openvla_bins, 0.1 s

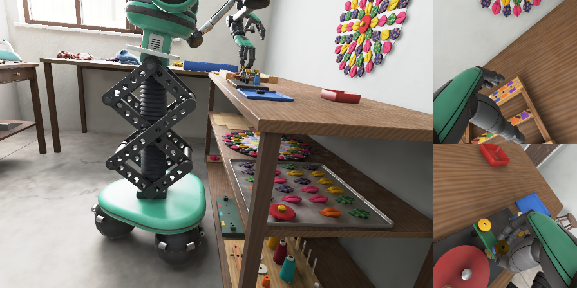R 137 -367 1205, -9 94 32, 54 32 -78, 22, tips 15 28 125, 24 64 126, 6 65 126, -10 40 66, -21 39 60. L 209 -613 1469, -9 95 31, -99 -5 -12, 96, tips 15 12 123, 21 -106 124, 4 -106 125, -13 -107 122, -28 -104 102. Base. Camera 916, 9 -95 -31

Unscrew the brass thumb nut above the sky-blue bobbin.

128 128 128 128 128 128 7 130 138 120 127 122 125 128 122 124 128 128 127 128 128 127 128 128 128 128 128 128 255 128 128 128 128 128 128 128 128 128 128 128 128 128 128 128 128 128 128
